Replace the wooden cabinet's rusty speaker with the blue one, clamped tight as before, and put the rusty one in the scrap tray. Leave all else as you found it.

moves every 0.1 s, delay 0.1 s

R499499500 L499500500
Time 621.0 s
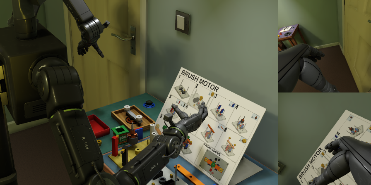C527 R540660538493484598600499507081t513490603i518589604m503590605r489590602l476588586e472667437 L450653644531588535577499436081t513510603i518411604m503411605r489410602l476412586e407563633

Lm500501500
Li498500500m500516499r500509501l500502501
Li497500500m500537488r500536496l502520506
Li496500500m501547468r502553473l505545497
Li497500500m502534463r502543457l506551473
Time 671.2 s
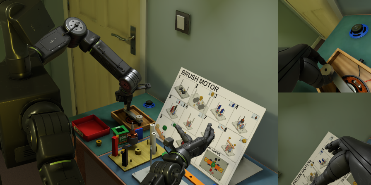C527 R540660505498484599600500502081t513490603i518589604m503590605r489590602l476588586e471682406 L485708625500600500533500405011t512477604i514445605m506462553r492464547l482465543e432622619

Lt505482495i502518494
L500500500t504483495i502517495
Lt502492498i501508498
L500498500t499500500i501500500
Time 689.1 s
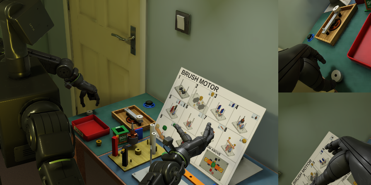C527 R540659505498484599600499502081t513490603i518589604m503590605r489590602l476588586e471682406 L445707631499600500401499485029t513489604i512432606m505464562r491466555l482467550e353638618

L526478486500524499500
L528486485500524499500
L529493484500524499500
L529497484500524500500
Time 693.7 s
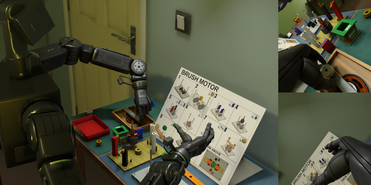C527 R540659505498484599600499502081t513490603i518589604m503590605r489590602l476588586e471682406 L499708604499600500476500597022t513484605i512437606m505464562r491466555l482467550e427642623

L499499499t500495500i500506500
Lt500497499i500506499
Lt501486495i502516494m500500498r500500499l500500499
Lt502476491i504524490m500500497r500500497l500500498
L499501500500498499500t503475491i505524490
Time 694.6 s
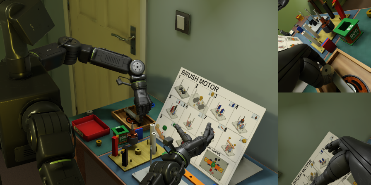C527 R540659505498484599600499502081t513490603i518589604m503590605r489590602l476588586e471682406 L499708604500600500469500595010t512477604i513445605m505464557r492466551l483467547e425642623

L499501500500463500500
L499501500500458500500m500500498r500500498l500500498
L499501500500457499500
L499501499500468499500
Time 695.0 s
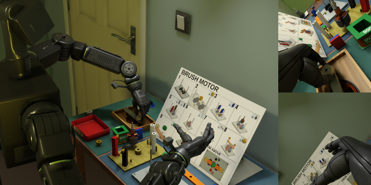C527 R540659505498484599600499502081t513490603i518589604m503590605r489590602l476588586e471682406 L499708604499600501434499575010t512477604i513445605m505464555r492466549l482467545e418639626

L499501499499481499500t503475490i505525489m500499498r500499499l500499499
hold
hold
hold
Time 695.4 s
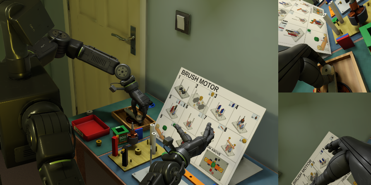C527 R540659505498484599600499502081t513490603i518589604m503590605r489590602l476588586e471682406 L500708604500600500419500559010t512477604i513446605m506463553r492465548l482466544e414636627

Lt504474490i505525489r500499499l500499499
L499500500500496500500e502494500
L499499500501489500500
L499499500501478500500
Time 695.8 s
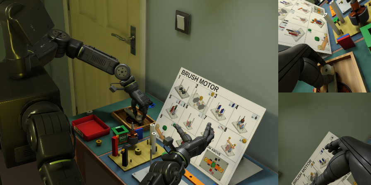C527 R540659505498484599600499502081t513490603i518589604m503590605r489590602l476588586e471682406 L500708604500600500419500558010t513477604i513446605m506463553r492465547l481465543e414636628

L498500500501468500500e503475498
L498500499500462500500e500484499
L498501498499454500500e492512503
L498502499499446500500
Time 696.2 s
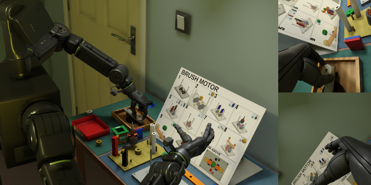C527 R540660505498484599600499502081t513490603i518589604m503590605r489590602l476588586e471682406 L499708604499600501404499527010t513477604i513445605m506463553r492464547l481465543e414629627

L499501501500439499500
L500501502501434498500
L500501502501432498500e529515491
L500501501501432498500e543507485
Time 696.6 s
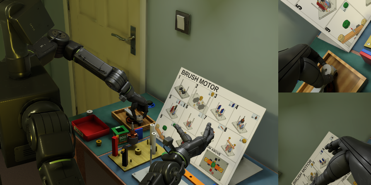C527 R540659505498484599600499502081t513490603i518589604m503590605r489590602l476588586e471682406 L499708604498600499407498463010t512476604i513445605m506463553r492464547l481465543e414636628

L500502500502432499500e553491480
Re501501500 L500502500502433500500e564474470
L499502500502433501500e569456459
L499501501502433501500e568452450
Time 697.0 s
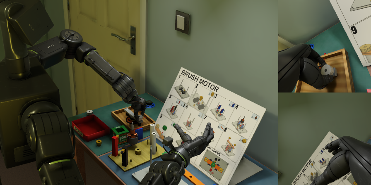C527 R540659505498484599600499502081t513490603i518589604m503590605r489590602l476588586e471682406 L499709604500600498456499410010t511477604i513445605m506463553r492464547l481465543e428635622

L499500502502446500500e552463456
L499500501502466500500
L499501501
hold
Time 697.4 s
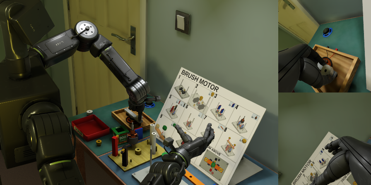C527 R540660505498484599600499502081t513490603i518589604m503590605r489590602l476588586e471682406 L499708604501600500509500400010t511477604i513446605m506463553r492464547l481465543e445622610

hold
hold
L499500500t504482494i503517494
L499499500t501496499i501504499e503495496
L499499500499503501500t500501500i500499500e503492495
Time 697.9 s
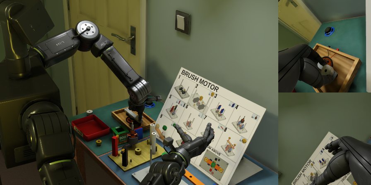C527 R540659505498484599600499502081t513490603i518589604m503590605r489590602l476588586e471682406 L499708604501600501511501401011t511477604i513446605m506463553r492464547l481465543e446622608

L499499500499508501500t500501500i500499500e501489496
L498499499500522501500t500501500i500498500
L498499500500537500500t500502500i500498500
L498500500500553500500t500506500i500494500m500501502r500500501l500500501e466503529
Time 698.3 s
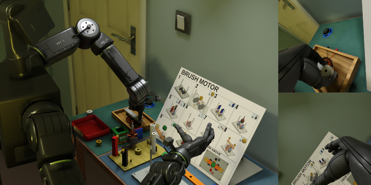C527 R540660505498484599600499502081t513490603i518589604m503590605r489590602l476588586e471682406 L500708604500600500506500400014t511480604i513444605m506463553r492464547l481465543e446618608

L498500499499564500500t501505500m500500505r500502503l501502504e450518541
L498500499499570500500m500500506r500501505l500501503e436532547
L498500500499572500500t501501500m500500505r500501503l501502504e429540544
L498499501500572499500m500500505l500501503e434536534
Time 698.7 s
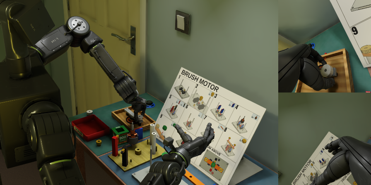C527 R540659505498484599600499502081t513490603i518589604m503590605r489590602l476588586e471682406 L500709604499600499443499418022t512485604i513438605m506463557r492466550l482466546e433621618

L498499502500572499500r500500502l501501503e448524522
L499498502500567498500e463513513
L500498502499561498500
L501498502499554497500r500500502l500500501e492500502
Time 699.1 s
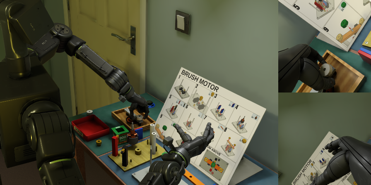C527 R540659505498484599600499502081t513490603i518589604m503590605r489590602l476588586e471682406 L499709604497600500402497483022t512485604i513437605m506463562r492466553l482467549e416630627

L502497503499550497500e498512501
L502497502499551497500
L501497501499558498500r500500501
L500498499498566499500
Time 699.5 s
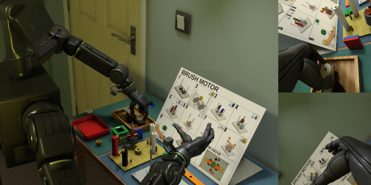C527 R540660505498484599600499502081t513490603i518589604m503590605r489590602l476588586e471682406 L499709604498600501406497534022t512485604i513437605m506463562r492466555l482467550e414633628

L500498497497571499500
L500498496497563499500
L500498496497543498500
hold
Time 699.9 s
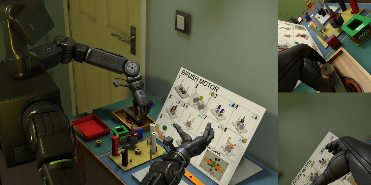C527 R540659505498484599600499502081t513490603i518589604m503590605r489590602l476588586e471682406 L499709605499600501458498591022t512485604i513437605m506463562r492466555l482467550e422642625

hold
L499499500
hold
hold
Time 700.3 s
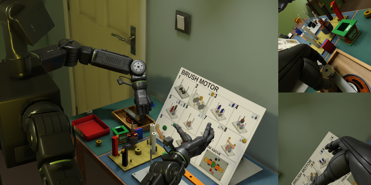C527 R540659505498484599600499502081t513490603i518589604m503590605r489590602l476588586e471682406 L500708604500600500476501597022t512485604i513437605m506463562r492466555l482467550e426644623

Lt500498500i500502500
Lt500495500i500504500
L499499500501499500500i500504500
L499499500501498500500t500496500i500504500
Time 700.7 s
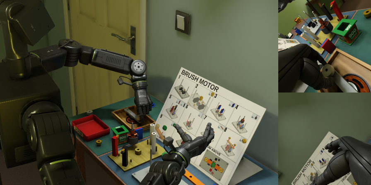C527 R540659505498484599600499502081t513490603i518589604m503590605r489590602l476588586e471682406 L500708604500600500476500597018t512482604i513440605m506463562r492466555l482467550e426644623

L499499500500495500500t500497500i500504500
L499500500500490500500t500497500i500504500
L499500500500476500500t500496500i500499500e483495508
L498501500500460500500t501500500i500502500
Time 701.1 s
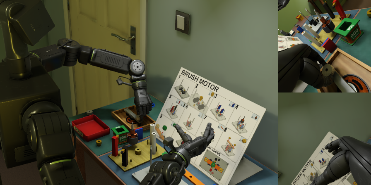C527 R540659505498484599600499502081t513490603i518589604m503590605r489590602l476588586e471682406 L500708604500600500469500595014t512479604i513442605m506463562r492466555l482467550e425644623

L498501500500446500500t501493499i501509498m500500499r500500499l500500499e467483513
L498501500500439499500t502486496i502516495m500500497r500500497l500500498
L498500500500439499500t502482494i503519493l501500498
L498500498499444498500m500500497r500500498l501500498e488477504
